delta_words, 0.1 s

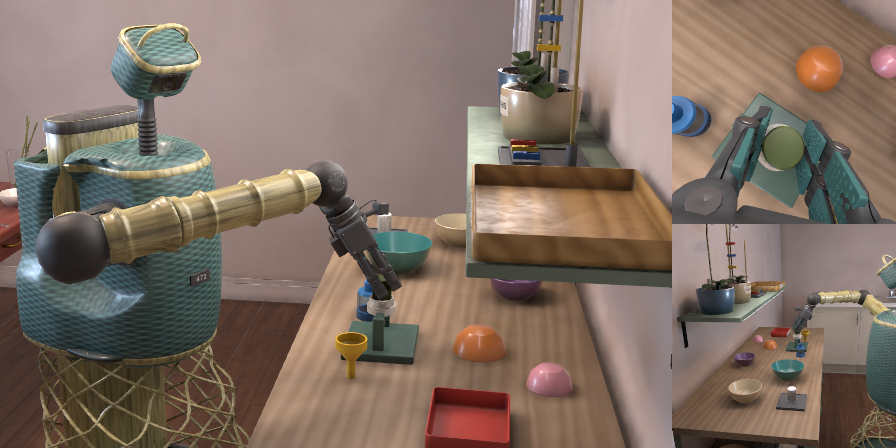R 95 621 1688, 50 86 8, 15 0 -99, 37. Camera 758, 0 29 96, 100 0 0

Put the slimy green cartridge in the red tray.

R up 9 close 5
